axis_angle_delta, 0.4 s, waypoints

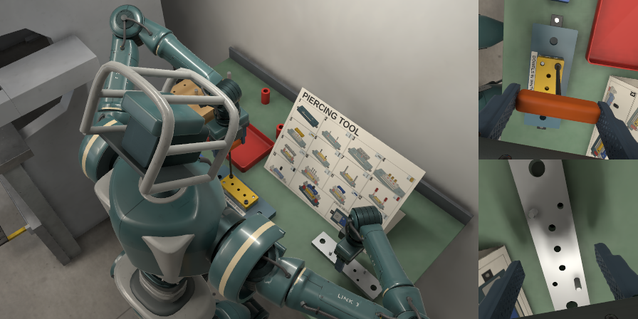R 323 -332 57, 0 -1 -100, -99 13 0, 76. L 314 92 204, 0 1 -100, 98 -18 0, 79. Base. Camera -225 -448 1160, 44 41 -80, 66 -75 -2

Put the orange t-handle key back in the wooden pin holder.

right position: 0.0 0.0 0.0
left position: 0.5 1.5 2.2; rotation: 0.02 -0.01 1.00 2.6; gripper: 7.0
base: 0.0 0.0 0.0
